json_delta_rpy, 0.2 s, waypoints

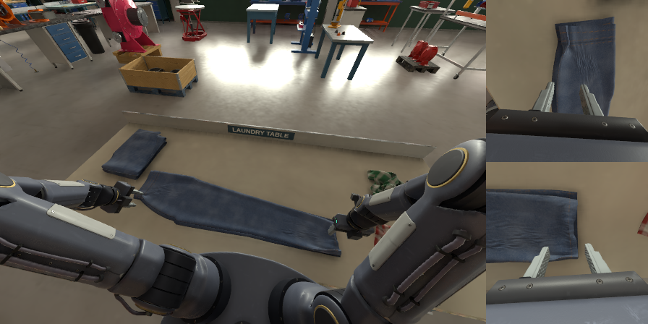R 330 -320 911, 0 0 -100, 0 -100 0, 60. L 294 543 943, 42 0 -91, 88 -26 41, 44. Base. Head 11 49. Camera 48 16 1583, 65 13 -75, 20 -98 0

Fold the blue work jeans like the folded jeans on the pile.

{"right": {"position": {"x": 5.6, "y": 18.2, "z": 0.7}, "grip": 0.54}, "left": {"position": {"x": 0.4, "y": 0.4, "z": -0.3}}, "base": {"forward": -3.2, "left": -13.6, "turn_left": 0.0}}
